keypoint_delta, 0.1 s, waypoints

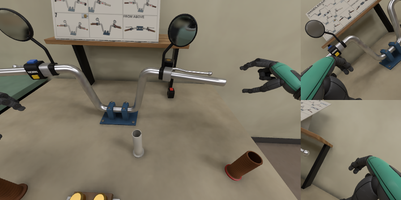R 368 197 371, -35 62 70, -5 -76 65, 71, tips 15 4 125, 24 91 126, 6 90 125, -10 40 66, -21 39 59. L -378 239 188, 13 89 45, -23 46 -86, 66, tips 15 -6 124, 23 -87 126, 7 -87 125, -10 -41 66, -22 -39 59. Base. Head -6 26. Camera 425, 2 64 77, 100 -2 0

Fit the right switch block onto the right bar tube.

R483499526496500503509492508t500498500i500501500m500502500r499500500l500501500 L500500500499503497501498505t500501500i500500500m500499500r500500500l500500500 B500500500 E501500
